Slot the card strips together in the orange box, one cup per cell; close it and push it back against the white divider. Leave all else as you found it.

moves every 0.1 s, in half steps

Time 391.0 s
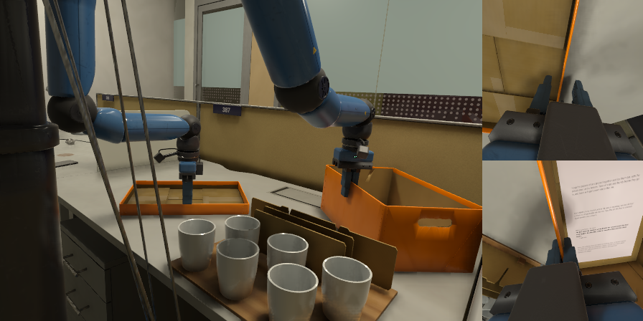C512 R578567456499600500599501510008e527497395 L464583479501600500512500401032e408514422

R436496469499464498500 L558440472497522495500
R439498470499464498500 L578460464497530495500
R443500470500464500500 L585472461496534493500
R446500471500464500500 L585476456496534493500
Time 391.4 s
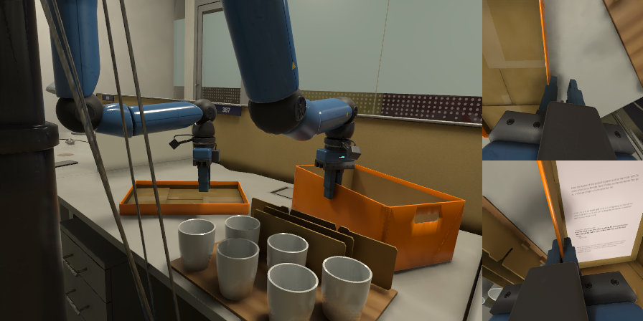C512 R565567448499600500592501538008e516506385 L479573471505600498491498400021e412515426

R447498473500464500500 L584474453498534492500
R449498474501464497500 L582472449497534490500
R452500474502464499500 L580472445496534491500
R455500477500466500500 L577472444496534491500
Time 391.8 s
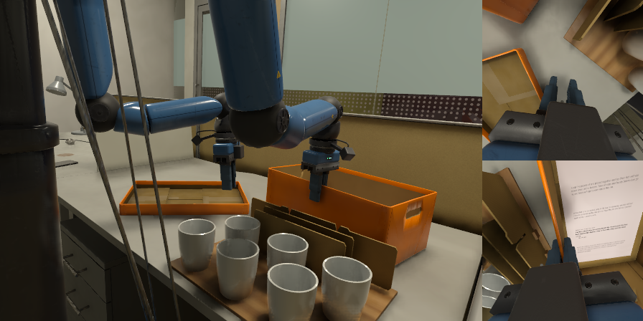C512 R553567442499600500578501563008e508510377 L498567460510599494465498406021e420514430

R468504484500474500500 L579472444496534491500
R481506489502482499500 L578474442496534493500
R491504495 L576474441496532493500
L572474443496530493500
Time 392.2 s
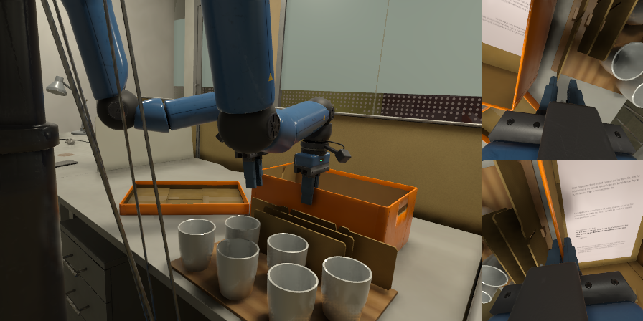C512 R548568440500600500568500574008e505512373 L516561448513599489442498419021e431512432

L557478452496526493500
R500500500500500500532 L541484465497518495500
L520492481498510496500
hold
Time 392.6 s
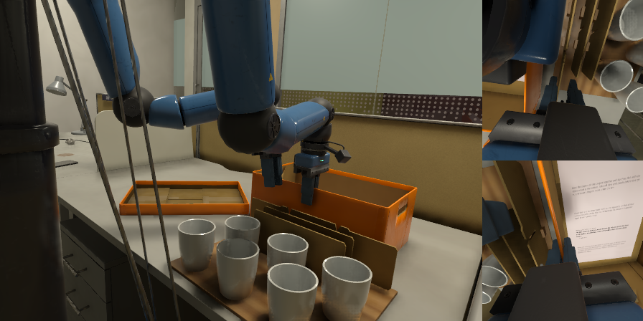C512 R549568440500600500568500574008e505512373 L525558440515598485431500428021e439511433

L500500500
hold
hold
hold
hold
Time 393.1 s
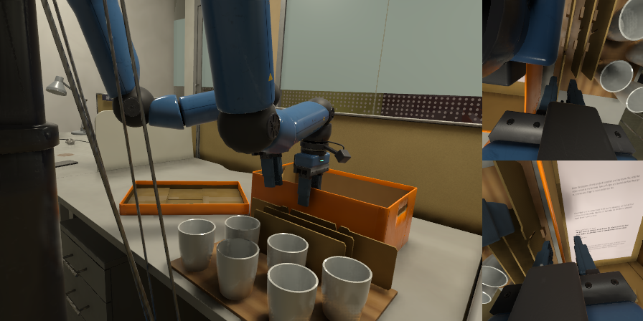C512 R548568440500600500568500574040e505512373 L525558440515598485431500428021e439511433

R498472501
R501446497
R508432480500506500500
R517434458500516500500
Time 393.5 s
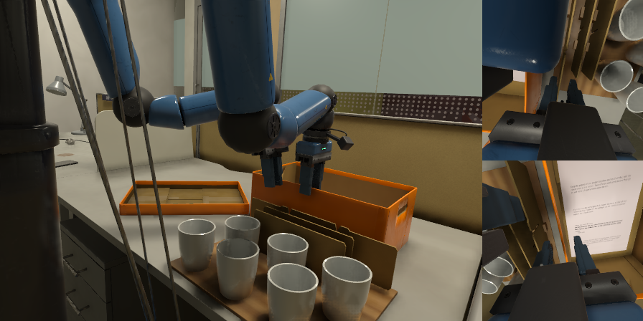C512 R549558438500600500569500572040e505512373 L525558440515598485431500428021e439511433

R530458434500524500500
R539484416498530501500
R541498406498534501500
R539500407500534500500
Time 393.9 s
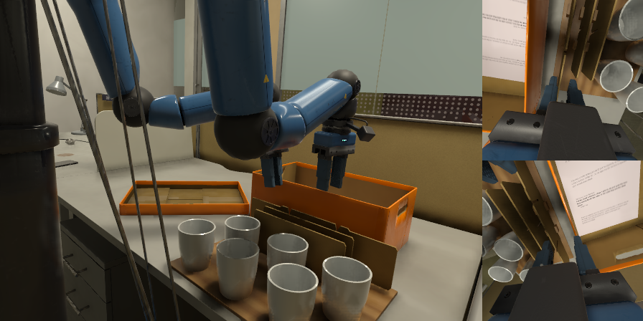C512 R557552421500600500583500556040e503513366 L525558440515598485431500428021e439511433

R535498407499534498500
R530498405497534499500
R526498403498534501500
R524498404500536500500
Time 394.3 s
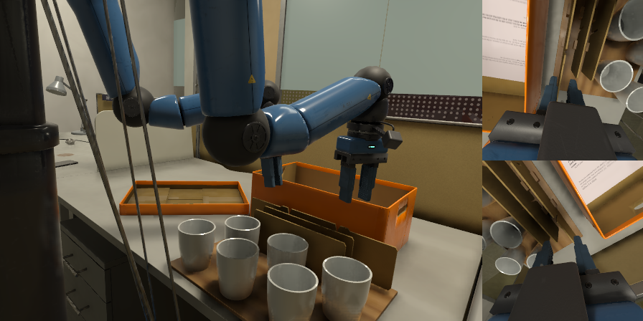C512 R565552401499600500595500533040e500514359 L525558440515598485431500428021e439511433

R523500406499534498500
R521500410497532499500
R516498428497526499500
R510498448497520499500
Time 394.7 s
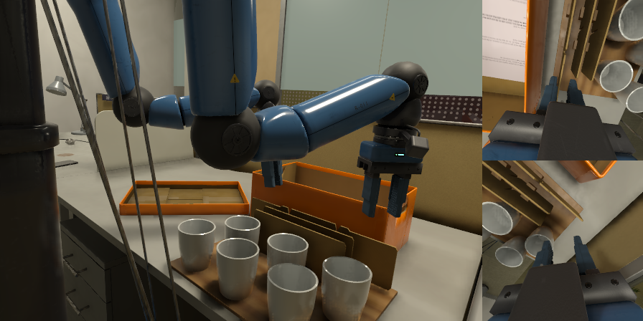C512 R569552382500600500600500509040e497514356 L525558440515598485431500428021e439511433

R505500473
R501500493500504500500
R500500500
hold
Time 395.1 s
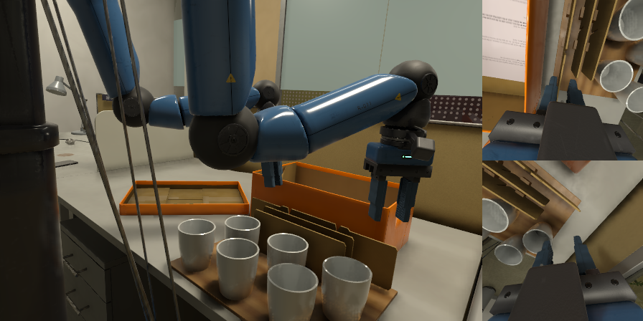C512 R570552378500600500600500504040e496514356 L525558440515598485431500428021e439511433

L498504501
L498522501
L501542502
L501552502
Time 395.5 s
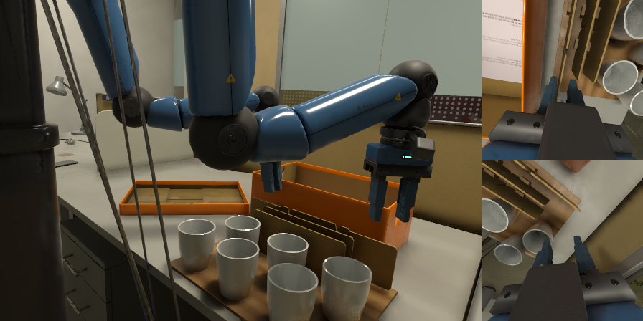C512 R570552378500600500600500504040e496514356 L525563440515598485431500428021e439511433

L500552500
L500546500
L500538500502500499500
L500522500
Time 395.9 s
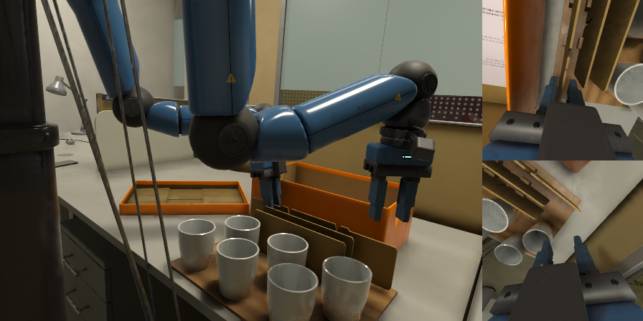C512 R570552378500600500600500504040e496514356 L525573440515598485431500428021e439511433

hold
hold
L498498501500500500479
hold
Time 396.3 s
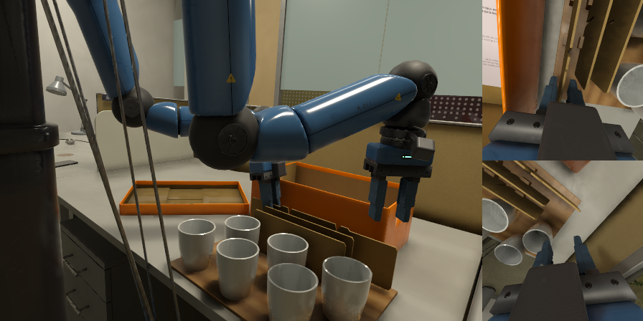C512 R570552378500600500600500504040e496514356 L525574440515598486431500428021e438511432

L500500500
hold
hold
hold
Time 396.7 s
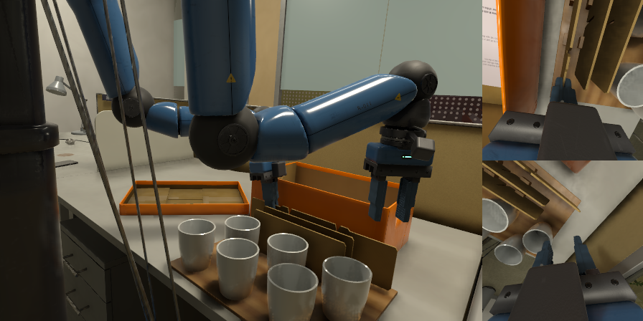C512 R570552378500600500600500504040e496514356 L525574440515598486431500428002e438511432

L500494500
L500470500
L500444500
L499418498
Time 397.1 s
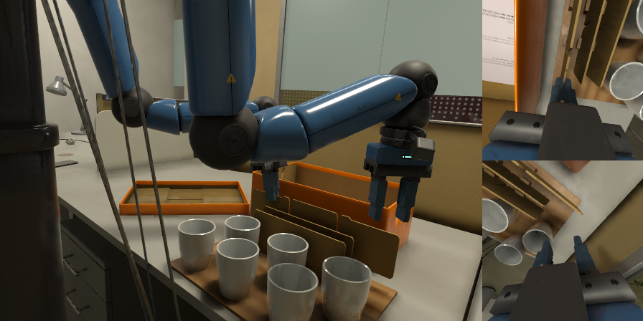C512 R570552378500600500600500504040e496514356 L525565440515598486431500428002e438511432

L499402498
L500396500
L503396505
L513404522
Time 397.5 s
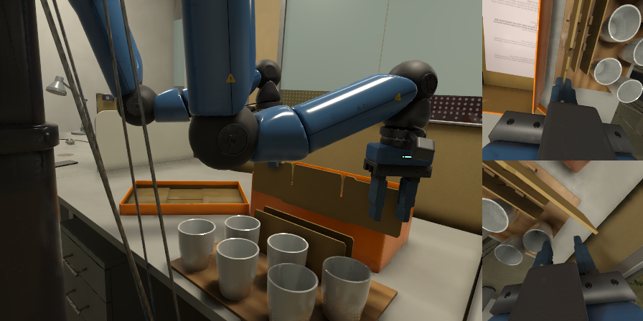C512 R570552378500600500600500504040e496514356 L526543441515598486431501428002e441510433

L526416543498498501500
L537446567
L546478585500498500500
L549494592
